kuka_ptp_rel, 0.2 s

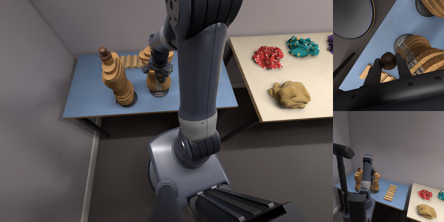R joints -1 29 103 0 46 -128, 447 9 289, 3 0 -100, 77 63 3, 32. Torso joints 573. Base. Camera -2 134 876, 40 -14 -91, -33 -94 0

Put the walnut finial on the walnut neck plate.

PTP_REL {A1 0.70, A2 -3.26, A3 -5.26, A4 0.43, A5 8.82, A6 -5.80}
GRIP(0.2)
